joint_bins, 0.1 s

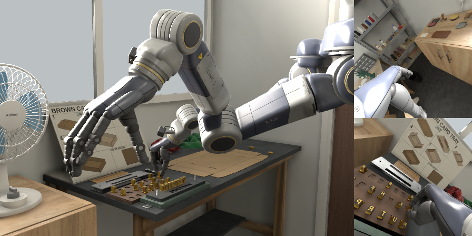R joints 39 56 -83 86 19 -84 77, 575 -214 48, 2 -1 -100, 84 -54 2, 0, tips 15 35 124, 17 56 125, 6 44 71, -10 40 63, -21 39 57. L joints -4 70 48 89 -47 -95 -22, 522 456 263, 0 0 -100, -77 -64 0, 96, tips 15 12 123, 21 -106 124, 4 -106 125, -13 -107 122, -28 -104 102. Torso joints 569. Base. Camera 337 976 406, 15 -98 -13, -99 -15 1

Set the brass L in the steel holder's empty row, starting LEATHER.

129 130 127 136 130 120 132 0 128 128 128 128 128 128 128 128 128 128 128 127 128 128 128 128 128 128 128 128 128 128 255 128 128 128 128 128 128 128 128 128 128 128 128 128 128 128 127 128 128 128
